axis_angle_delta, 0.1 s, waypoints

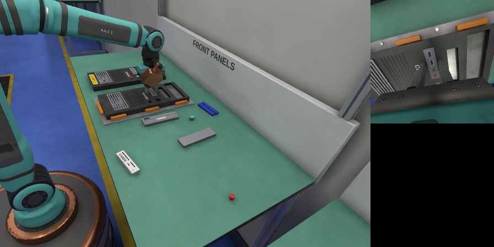R 615 37 44, 0 0 -100, 99 -13 0, 33. Camera 183 -726 525, 52 60 -61, 80 -60 8

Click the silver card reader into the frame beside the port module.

position: -0.6 -0.6 1.6; rotation: 0.10 -0.34 0.93 0.1
